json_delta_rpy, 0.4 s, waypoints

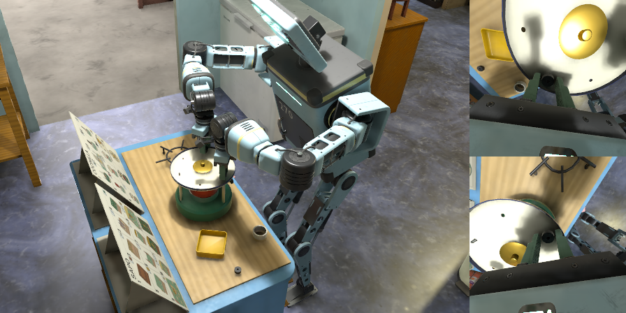R 437 -78 207, 0 0 -100, -79 -61 0, 30. L 435 80 207, 1 0 -100, -61 -79 0, 31. Base. Camera 937 1118 1247, -36 -68 -64, -89 45 2

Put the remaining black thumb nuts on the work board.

{"right": {"position": {"x": 0.0, "y": 0.0, "z": 0.3}, "rotation": {"roll": -0.1, "pitch": 0.0, "yaw": -27.2}}, "left": {"position": {"x": 0.1, "y": 0.1, "z": 0.6}, "rotation": {"roll": -0.1, "pitch": 0.1, "yaw": -27.2}}}
